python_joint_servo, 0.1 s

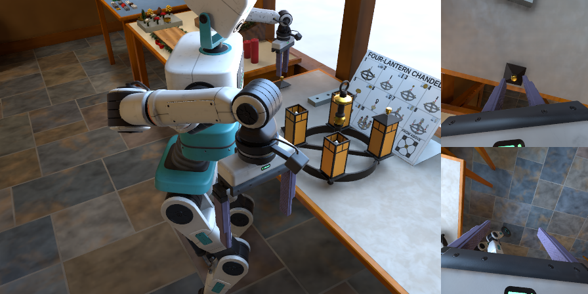R joints 31 126 -23 81 -61 106 -152, 234 -619 1145, 0 0 -100, -77 -64 0, 128. L joints 64 104 -77 88 -83 78 -47, 279 646 857, 0 0 -100, -52 -86 0, 44. Torso joints 326. Base. Camera 264 -1138 1701, -14 80 -59, 99 13 -5
right.servo_j([0.536, 2.203, -0.406, 1.408, -1.060, 1.850, -2.654])
right.gripper.move(0.128)
left.servo_j([1.113, 1.809, -1.347, 1.533, -1.455, 1.357, -0.821])
left.gripper.move(0.044)
torso.move(0.326)
base.move(0.000, 0.000, 0.000)

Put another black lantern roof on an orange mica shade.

left.servo_j([1.106, 1.805, -1.359, 1.531, -1.454, 1.338, -0.820])
